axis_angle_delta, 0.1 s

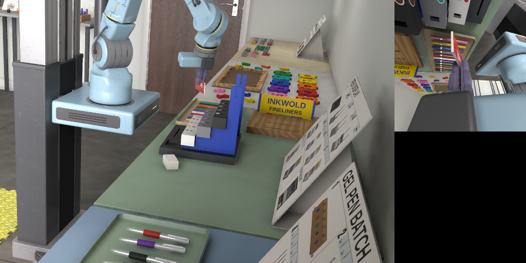R 399 -126 171, -11 25 -96, -89 -45 -2, 2. Base. Camera 667 -1573 494, -17 93 -31, 97 21 9

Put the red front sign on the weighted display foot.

position: -3.8 -4.0 -2.5; rotation: 0.12 0.10 -0.99 11.2; gripper: 0.0
base: 0.0 0.0 0.0
